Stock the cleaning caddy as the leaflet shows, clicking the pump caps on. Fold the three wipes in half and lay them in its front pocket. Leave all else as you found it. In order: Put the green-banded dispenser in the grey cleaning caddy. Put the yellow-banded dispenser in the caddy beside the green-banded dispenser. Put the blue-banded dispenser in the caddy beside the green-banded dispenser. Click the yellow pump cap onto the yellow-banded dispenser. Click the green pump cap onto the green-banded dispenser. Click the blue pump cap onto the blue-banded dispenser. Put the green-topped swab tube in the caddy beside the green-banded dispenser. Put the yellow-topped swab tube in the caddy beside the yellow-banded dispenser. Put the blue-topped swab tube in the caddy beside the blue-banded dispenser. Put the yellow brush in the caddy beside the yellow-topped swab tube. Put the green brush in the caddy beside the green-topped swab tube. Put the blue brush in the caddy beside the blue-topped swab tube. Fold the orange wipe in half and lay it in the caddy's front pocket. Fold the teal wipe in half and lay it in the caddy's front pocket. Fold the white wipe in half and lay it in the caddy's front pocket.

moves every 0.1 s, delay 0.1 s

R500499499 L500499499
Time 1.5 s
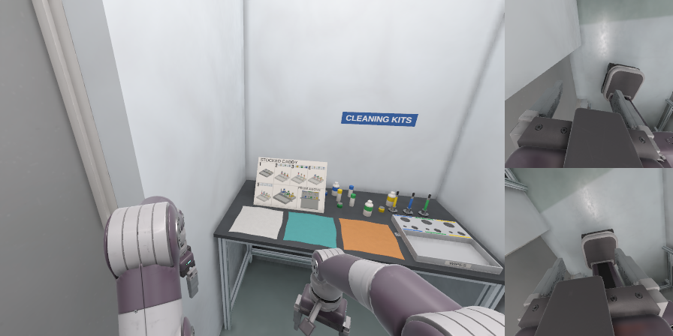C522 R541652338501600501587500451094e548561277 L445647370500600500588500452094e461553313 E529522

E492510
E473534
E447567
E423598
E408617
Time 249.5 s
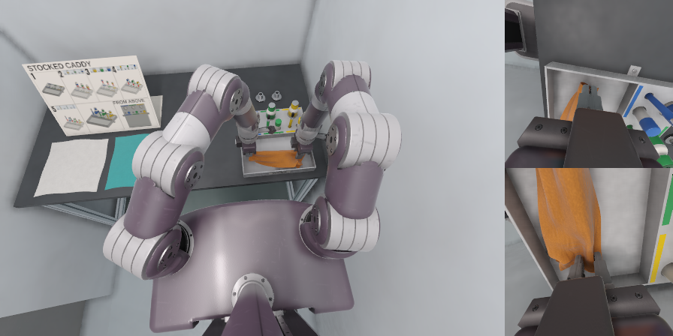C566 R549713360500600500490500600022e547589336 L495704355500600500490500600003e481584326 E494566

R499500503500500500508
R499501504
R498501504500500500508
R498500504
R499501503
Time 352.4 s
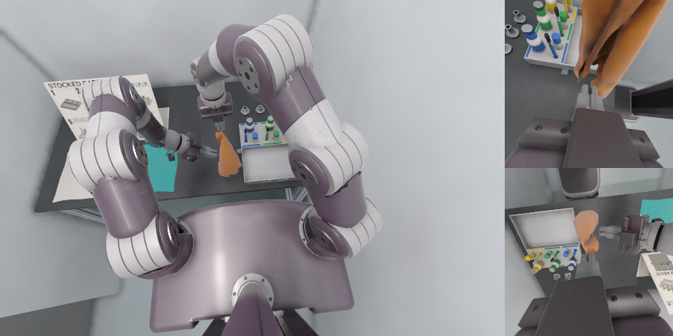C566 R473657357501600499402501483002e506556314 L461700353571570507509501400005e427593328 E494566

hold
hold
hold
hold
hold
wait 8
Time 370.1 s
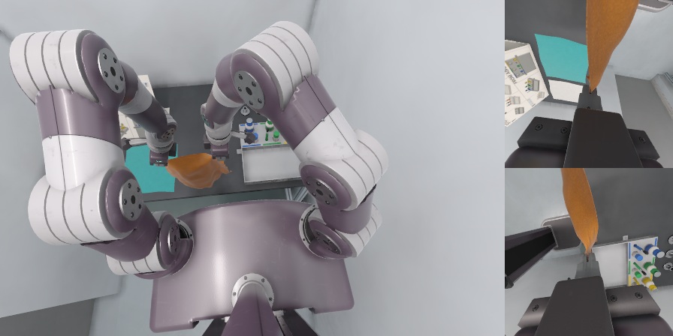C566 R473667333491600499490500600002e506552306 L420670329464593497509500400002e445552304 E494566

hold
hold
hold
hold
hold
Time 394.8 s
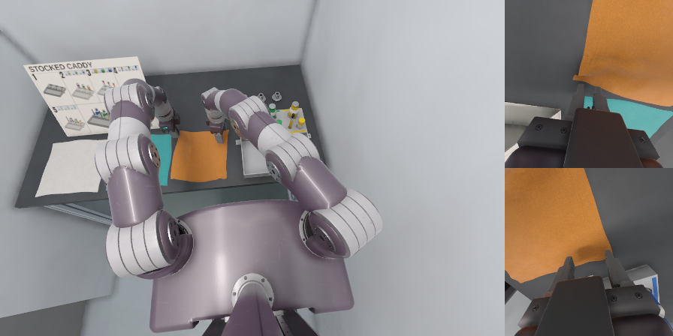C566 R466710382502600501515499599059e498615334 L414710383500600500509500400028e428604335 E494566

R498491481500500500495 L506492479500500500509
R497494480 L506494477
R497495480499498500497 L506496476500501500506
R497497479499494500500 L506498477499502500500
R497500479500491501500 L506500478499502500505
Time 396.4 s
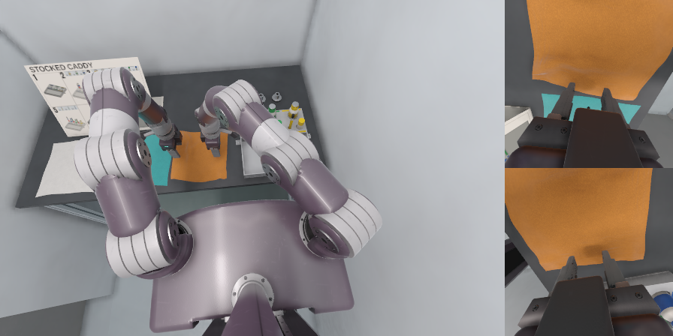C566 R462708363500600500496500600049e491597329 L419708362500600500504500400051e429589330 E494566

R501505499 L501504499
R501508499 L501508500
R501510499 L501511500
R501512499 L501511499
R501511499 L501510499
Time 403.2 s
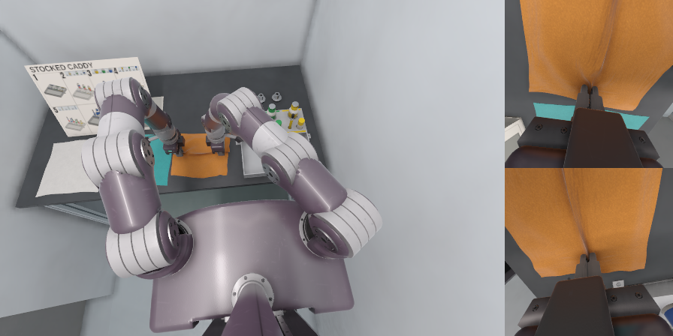C566 R466717364500600500496500600004e492604330 L419717363500600500504500400006e428597332 E494566

L501502499
R502502498
hold
hold
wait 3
R502499498 L501498498
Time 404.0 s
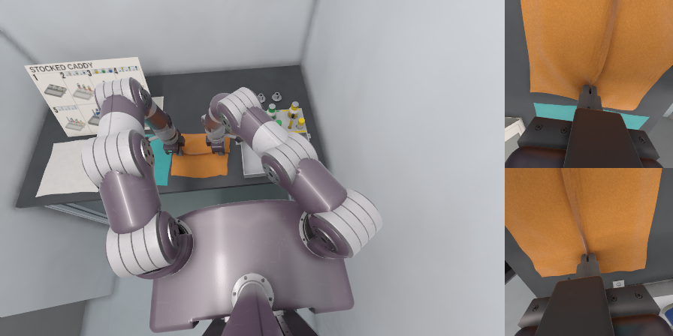C566 R466717364500600500496500600002e492604331 L419717363500600500504500400002e428597332 E494566

R502495498 L501494498
R501488499 L502487499
R502482499500499500500 L502482499
R502478499 L502478498
R502475499500499500500 L502475498500499499500
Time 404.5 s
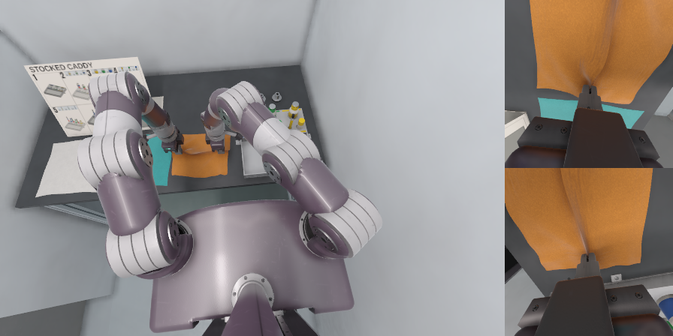C566 R466711363500600500495500600002e493599330 L419711362500600501504501400002e429592331 E494566

R502471499 L502470499
R503467499500499500500 L502467499499499500500
R503465500 L502465498
R504464500499498499500 L503464498499499500500
R507465500 L507465499
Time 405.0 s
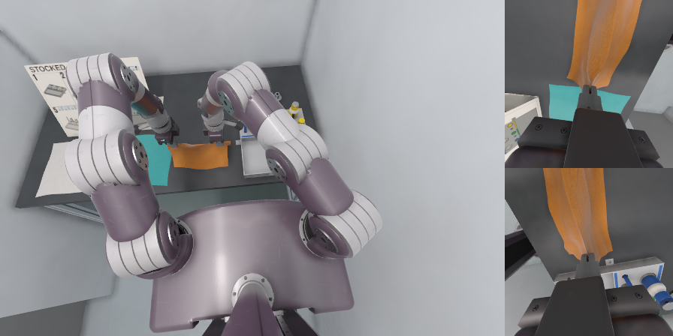C566 R467694364499600500494500600002e495585328 L420694361500600500506500400002e430578327 E494566

R511467501500499500500 L511467499500499500500
R517471503500499500500 L517470500500498500500
R522474504 L522473501
R526478504500499500500 L527478502
R530483504 L530484502
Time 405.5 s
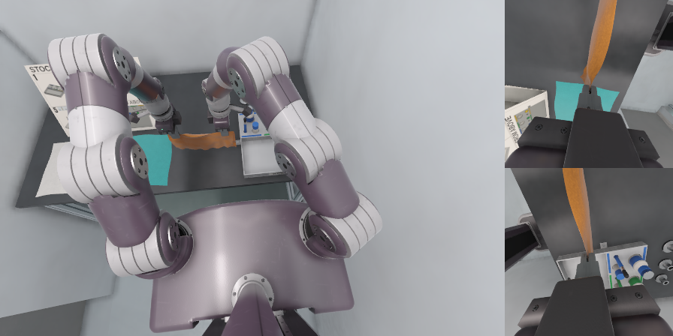C566 R475678366500600500491500600002e502571326 L428678362500600500509500400002e436565321 E494566

R533490504 L533490503
R534495505 L535494504500499499500
R536498505 L536497504
R536499504 L536499504
R536499504 L536500504
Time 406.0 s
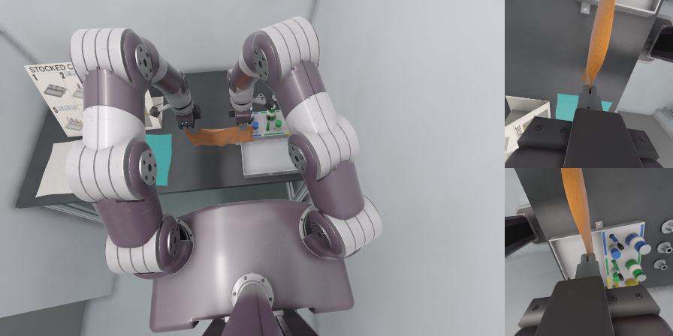C566 R493674368499600500491500600002e512564327 L446674364500600500509500400002e447562320 E494566

R536499505 L536499504
R536500504 L536499504
R536499504 L536499504
R536499505 L536500504
R536499505 L536500504
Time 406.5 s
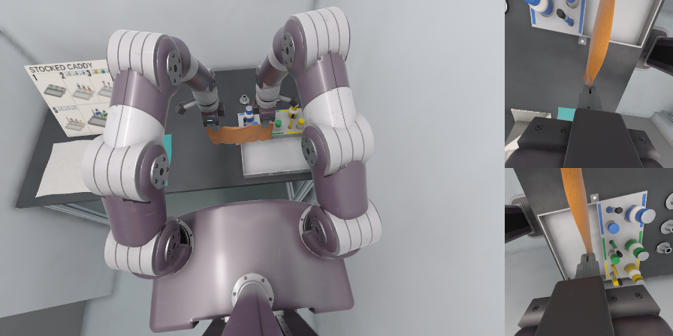C566 R513674371499600500491500600002e523561330 L466674367500600500509500400002e458564321 E494566

R535499504 L536499504
R535499504 L536499504
R535499504 L535499504
R533500504 L533500503
R529500504 L529499503
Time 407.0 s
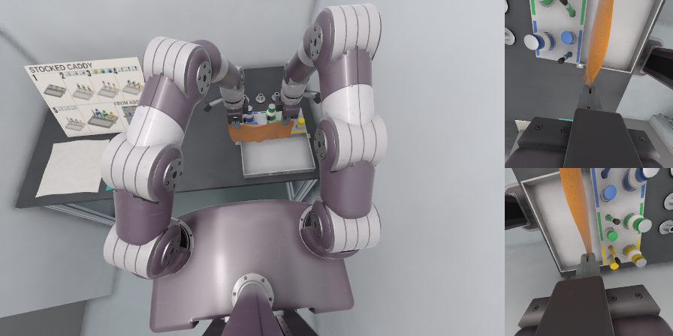C566 R532674374499600500491500600002e535561332 L485674369500600500509500400002e469567322 E494566

R525499503 L525499503
R521498502 L521499502
R517499502 L517499502
R512499501 L512499501
R508499500 L508499500500500500500
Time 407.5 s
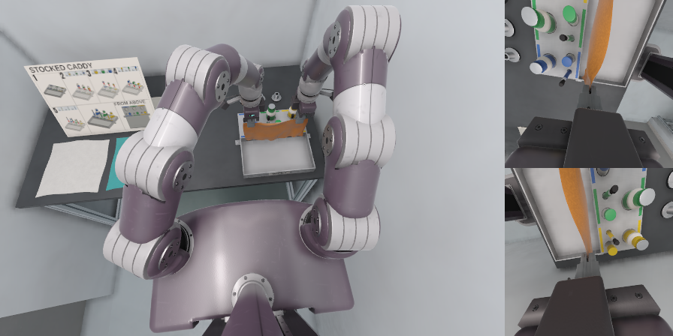C566 R545675375500600500491500600002e543561333 L498674371500600500509500400002e476571322 E494566

R504499500 L504499499
hold
L499499499
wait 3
R498498499 L498499499
hold
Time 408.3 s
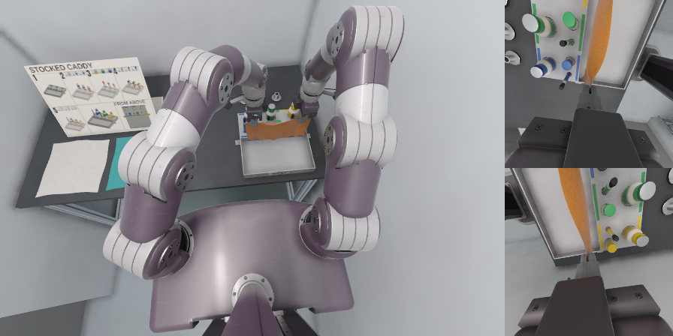C566 R546675376500600500491500600002e544562333 L499674371500600500509500400002e477572322 E494566

R498499499 L498499498
hold
hold
hold
R499502499e500506499 L499502499
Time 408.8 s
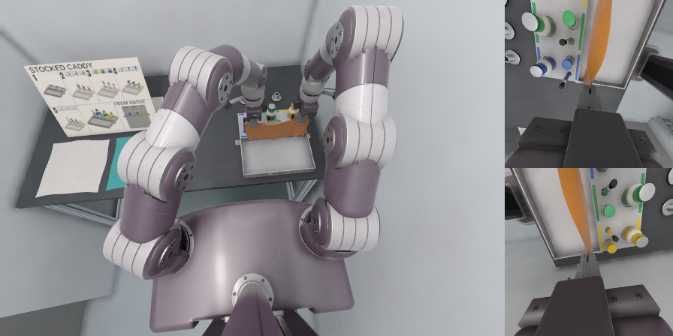C566 R546675376500600500491500600002e544562333 L499674371500600500509500400002e477572322 E494566

R499505499 L499506500
R499508499 L498509500
R499510500 L498510500
R499513500 L498513500
R499514501 L498514501501500500500
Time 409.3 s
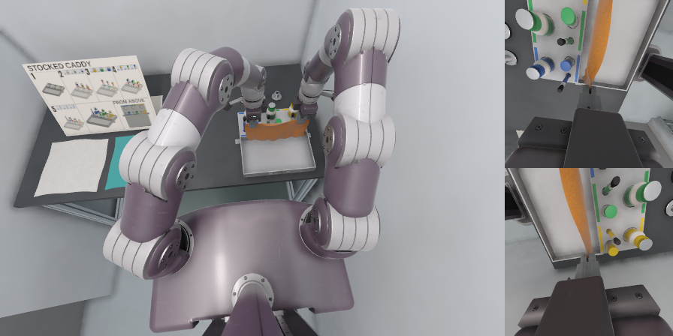C566 R546677376500600500491500600002e544563334 L499677372500600500509500400002e477574323 E494566

R499514502 L498514502
R499513502 L498514502
R499511498 L499512498
R500509492 L500509494
R501507488 L500507489
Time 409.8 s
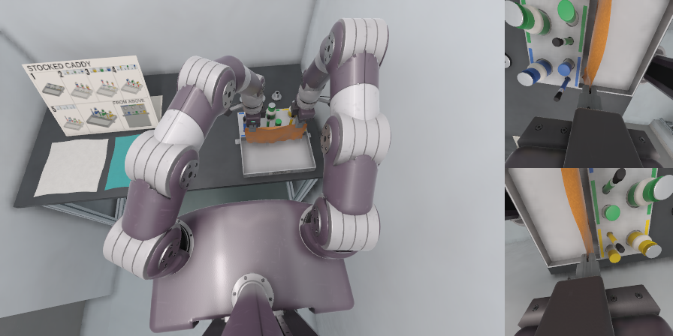C566 R546685376500600500491500600002e544569337 L498685372500600500509500400002e478579325 E494566

R501506486 L500506486
R500505485501500500500 L501507485501500500500
R500506485 L501506485
R501506486501500500500 L500506486501500500500
R501506486502500500500 L500507486502500500500
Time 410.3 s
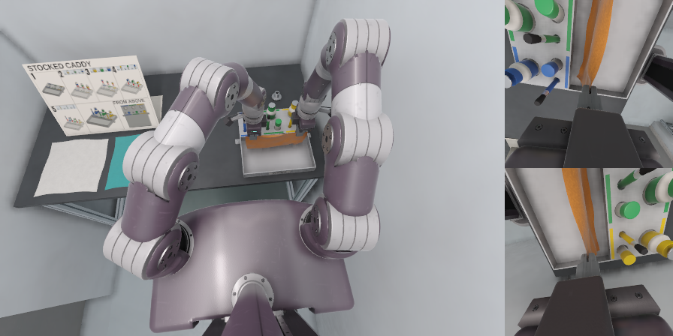C566 R546689369500600501491499600002e544569337 L499689365500600501509501400002e479578323 E494566

R501507487502500500500 L500507486502500500500
R500508487502499500500 L500507486502500500500
R500509488503500500500 L500508488502500500500
R501509488503500500500 L500510488502500500500
R501509488502500500500 L501510488503500500500
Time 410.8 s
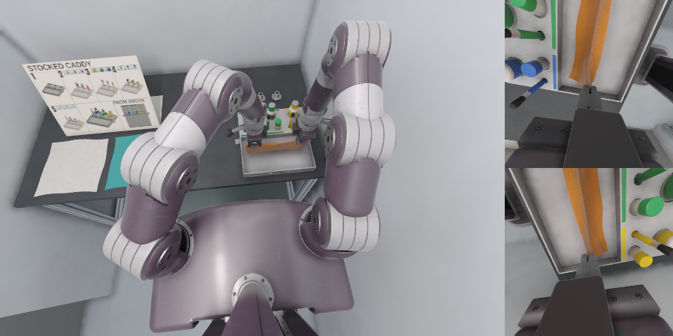C566 R547694363499600505491495599002e545570337 L499694359500600505509505401002e481578321 E494566

R500509489502500500500 L501509488503500500500
R500510489503500501500 L500509489502500500500
R500510489 L500510489502500500500
R500510489503500501500 L500511489503500500500
R500511489503500500500 L500511490503500500500
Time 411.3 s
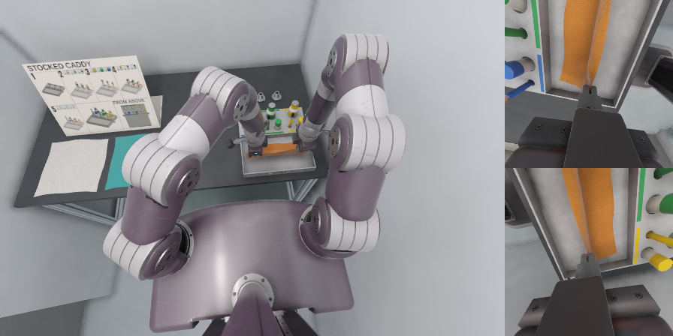C566 R548700358499600509491491599002e546574335 L500700353499600510509510401002e484580319 E494566

R500511488502500500500 L500511490502500500500
R500511489502500500500 L500511491502500500500
R500512490502500500500 L500512491503500500500
R500512490502500500500 L500512491503500500500
R500511491503500500500 L500511492503500500500
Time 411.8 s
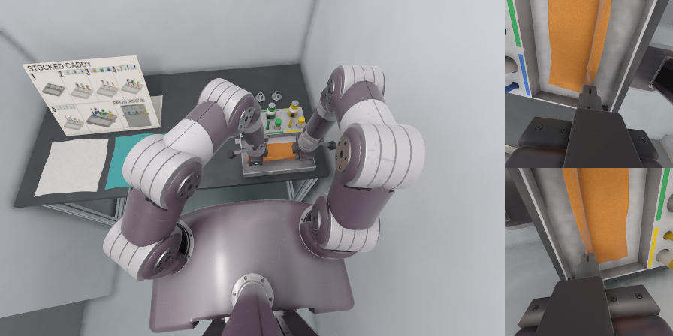C566 R548707353499599513491487599002e546582325 L501707348499599514509514401002e486585317 E494566

R500510493 L499510493
R499507494502500500500 L499508494502500500500
R499505496 L500505496
R499502497501500500500 L499503496
hold
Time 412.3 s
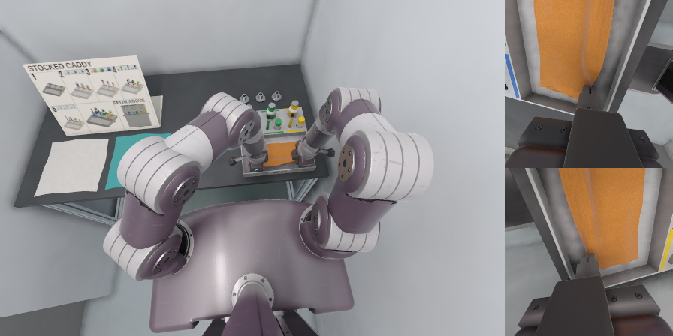C566 R548711350499599517491483598002e546588318 L501711346499598518509518402002e486590314 E494566

L499502500500500500500
hold
hold
L499499498
R500500499500500500510 L499500498500500500510
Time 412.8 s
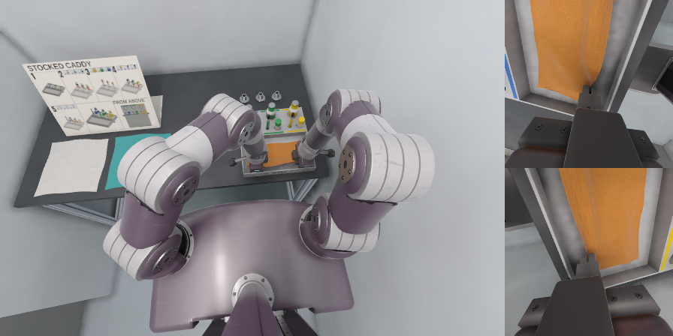C566 R548711350499599517491483598002e546589317 L501712346499598517509517402002e486590313 E494566

R500501499500500500508 L500501499500500500508
R499501499500500500508 L500501500500500500507
R499501499
R499500499500500500510 L499500499500500500513
hold
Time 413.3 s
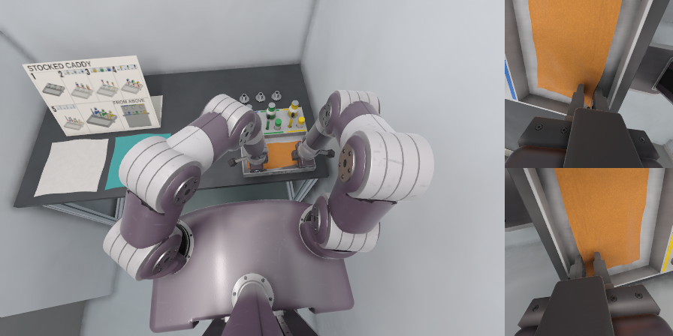C566 R548712350498599517491483598024e546590317 L501712346499598517509517402025e487591313 E494566

R499497499 L499498499
R500494499 L499494498
R500489498 L499489498
R499485498 L499485498
R498482499499500500503 L499482499499500500503
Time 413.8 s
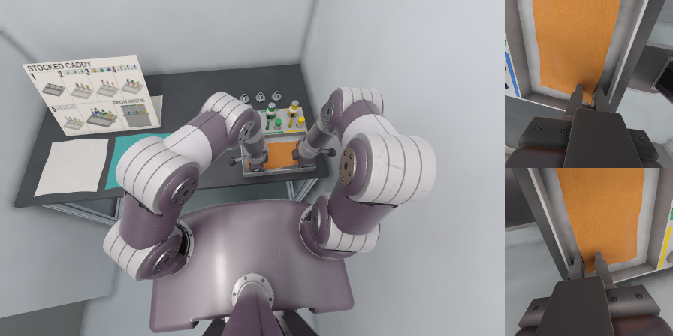C566 R548709349498599517491483598024e546587316 L501709345499598517509517402024e486589313 E494566

R498479500497500500500 L498479501497500500500
R498478502495500499504 L496478502495500500504
R497480503494500499500 L496480502494500500500
R496483502493500499503 L496482502493499500503
R497485501494500499500 L497485501494499499500
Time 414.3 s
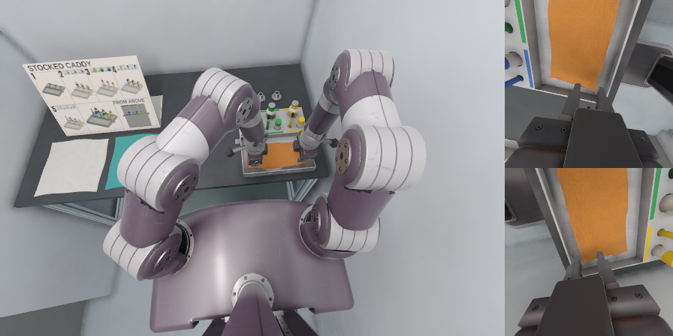C566 R547698351499600510491490599034e546574325 L500698346499599510509510401034e486578316 E494566

R497487501495500500500 L497487501495500499500
R497489500495500500500 L497488501495500500500
R498491499496500499500 L498489501496500500500
R499492499497500499500 L499491501497500499500
R499495500498500500503
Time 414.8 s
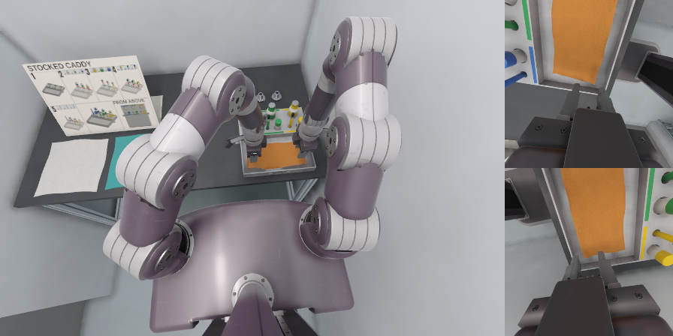C566 R546692352500600501491499600034e545567334 L499692348500600501509501400034e483573317 E494566

R499498500 L499498499
hold
hold
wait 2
B500501500
B500507500
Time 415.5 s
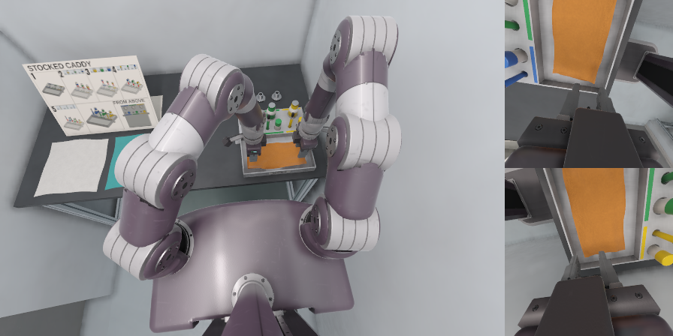C566 R546691352500600500491500600037e545566334 L499691348500600500510500400034e482572318 E494566

B500519500
B500532500
B499542500
B499551500
B499558500
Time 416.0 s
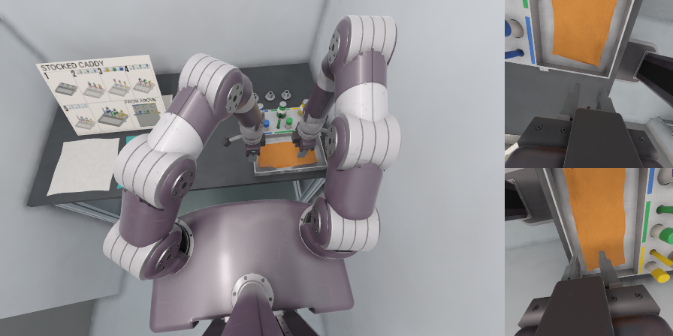C566 R545691352499600500491500600037e546566334 L498691347500600500510500400034e484572318 E494566

B499562500
B499562501
B500561501
B500557500
B499550500
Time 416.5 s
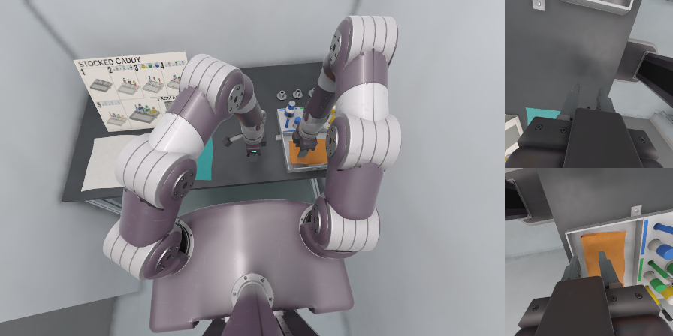C566 R546691352500600500491500600037e549566334 L499691348500600500510500400034e486573318 E494566

B499541500
B500531500
B500518500
hold
hold
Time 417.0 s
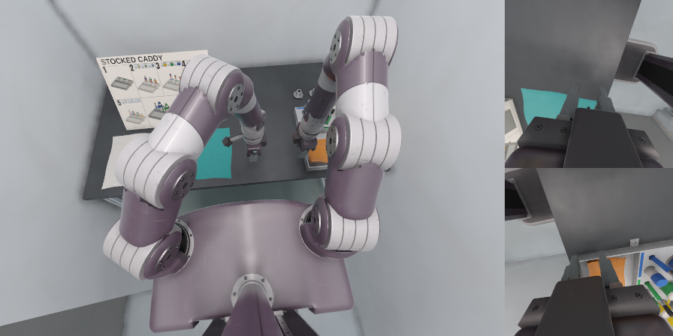C566 R547691352500600500491500600037e547566334 L500691348501600500510500400034e484573318 E494566

hold
hold
hold
R492499500 L492499500500500500503
R487500501 L487500501
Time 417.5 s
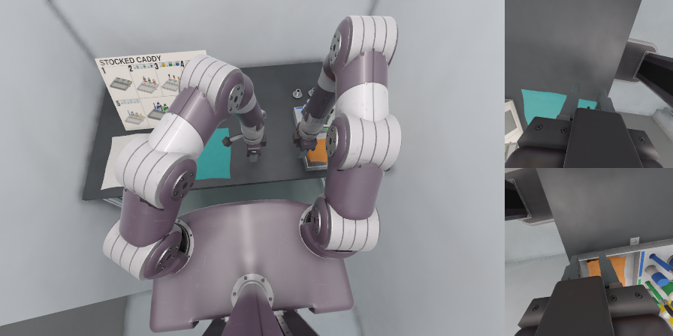C566 R546691352500600500491500600037e545566334 L498691348500600500510500400034e482572318 E494566

R481500502 L482501502
R475501502500500500503 L476501503
R468501503 L468501504
R462501504500500500503 L462502505500500500504
R458501505 L458502506
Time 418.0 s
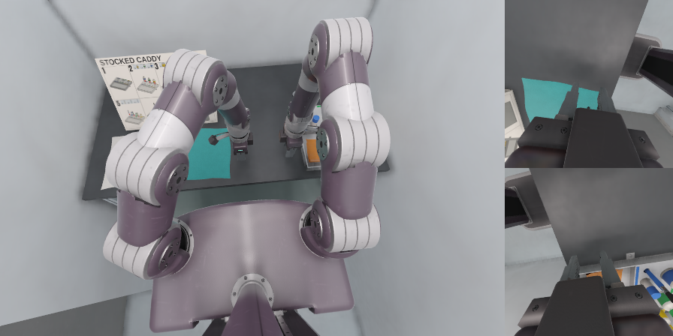C566 R534692354500600500491500600040e536567334 L487692349500600500510500400037e475572320 E494566

R455502505 L456502506
R454502505 L455503506
R454502506501500500504 L455503506501500500504
R454502506 L455502506
R454502506 L455502507
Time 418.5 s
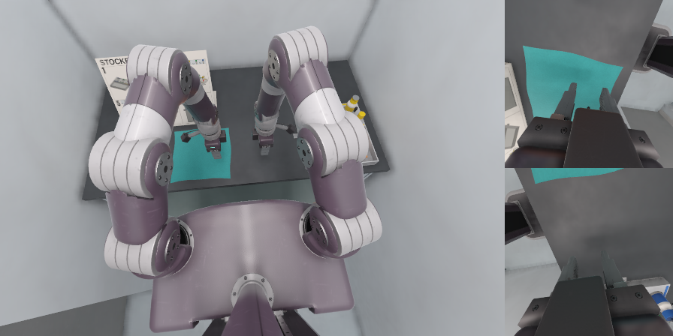C566 R508694358501600500491500600045e519571333 L462694353501600500510500400045e459572325 E494566

R454502506 L455503507
R454502506500500501504 L455503507500500501504
R455503506 L456502507
R456504505 L457503506
R461508505 L461508506
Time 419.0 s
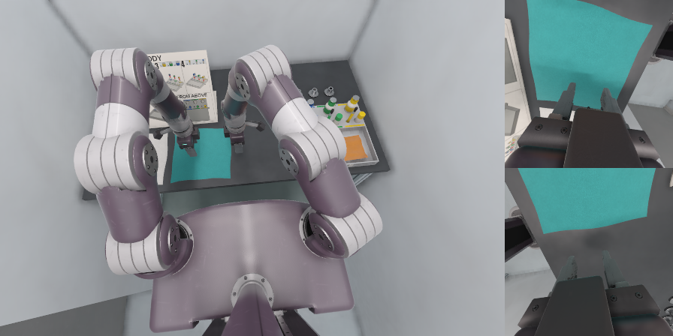C566 R484696362501600500491500600049e504578330 L437696358501600500510500400049e442575327 E494566

R466513504 L467514505
R474516503 L475517504
R481517503 L481516503
R487514502 L487513502
R491509501 L491509501
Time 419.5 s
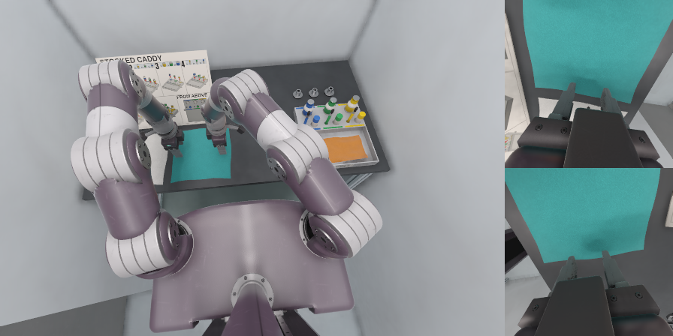C566 R468704364501600500491500600049e495591329 L422704360501600500510500400049e431583329 E494566

R496504500 L496504500
hold
hold
hold
hold
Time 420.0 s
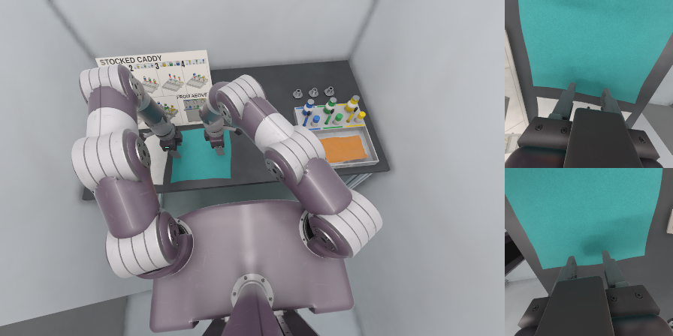C566 R466706364500600500491500600049e494594329 L420706360501600500510500400049e429586329 E494566

hold
R501499500 L502499500
R502499500
L502499500
hold
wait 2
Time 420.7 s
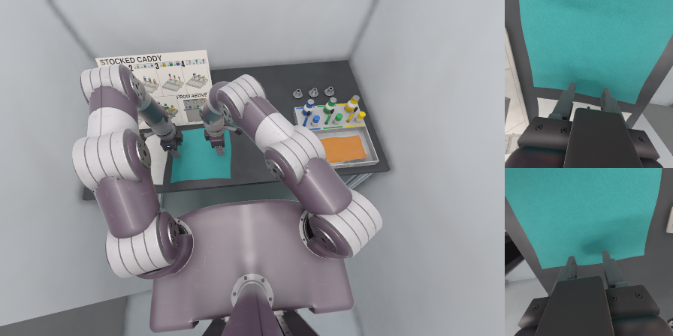C566 R467706364500600500491500600049e494594329 L421706361501600500510500400049e430586330 E494566

R501502500 L501501499
R501506500 L501504499
R502509500 L501508498
R502511499 L502511498
R501512499 L502512498500501501500
R501511500 L501511499
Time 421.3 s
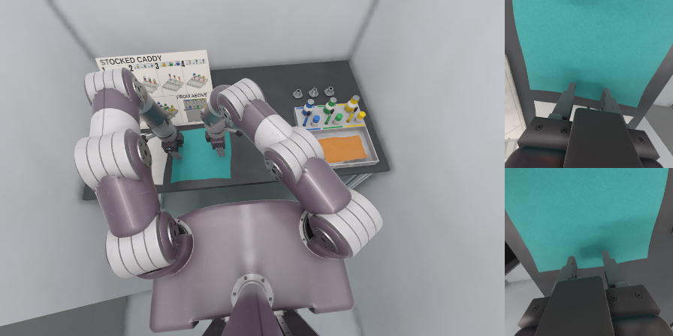C566 R467710365500600500491500600049e494598330 L421710360501600500510500400049e430589330 E494566

R501509500 L501508499
R501506499 L501505499
R501503499 L501503498
hold
hold
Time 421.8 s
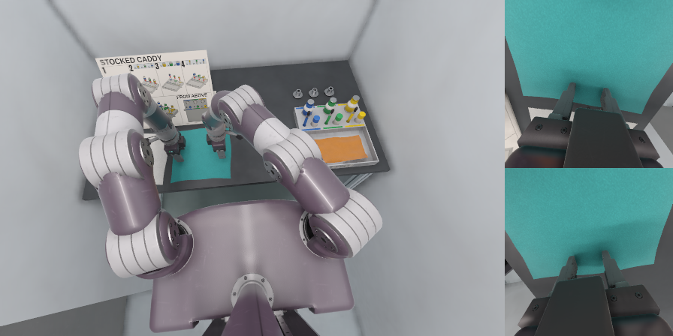C566 R467715365500600500491500600049e493602330 L421715360500600500509500400049e430593331 E494566

hold
R501500499
R501501499 L501500500
R501501499 L501501500
R501502499 L501502499
L501502499
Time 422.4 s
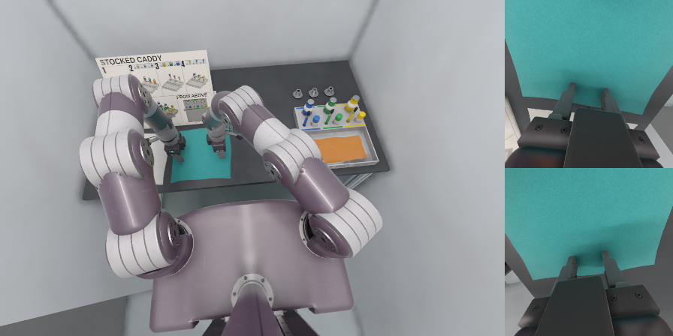C566 R467715365500600501491499600049e493603330 L421715360500600500509500400049e430594332 E494566

R501502499499499500500
hold
hold
R501503499500500500495 L501502499500500500495
R501502499
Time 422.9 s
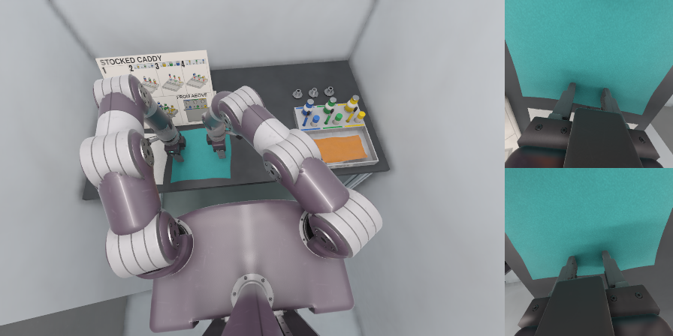C566 R466715365500600500490500600049e493603331 L421715361500600500509500400049e429594332 E494566

hold
hold
R502502498499500500494 L501501499500500500493
hold
R502502498500500500497
R502503498 L501502499
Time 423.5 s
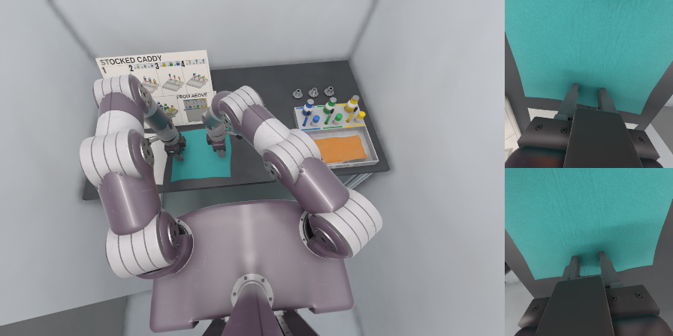C566 R467715365500600500491500600039e493603331 L421715360500600500509500400039e430594332 E494566

R502502498499500500496 L501502499500500500494
L501501499
R502503498499500500497 L501501499500500500497
R502503498 L501502499
R502502498500500500496 L501502499500500500495
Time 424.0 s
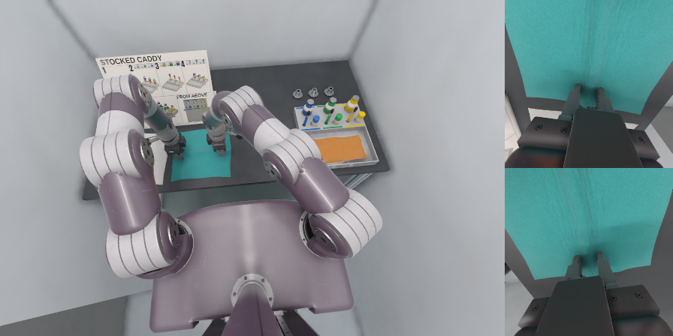C566 R467715366500600500491500600031e493603331 L421715361500600500509500400031e430594332 E494566

hold
R502503498499500500497 L501501499
hold
R502502498499500500495 L501502499500500500494
hold
